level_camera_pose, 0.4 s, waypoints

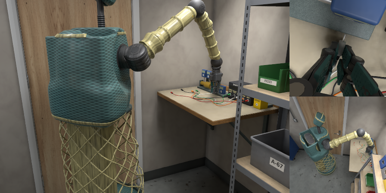R 538 519 1927, -1 100 -1, 39 0 -92, 10. Base. Camera 564, 0 28 96, 100 2 0
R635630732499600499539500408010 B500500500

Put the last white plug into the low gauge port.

R635630732499600500539500408000
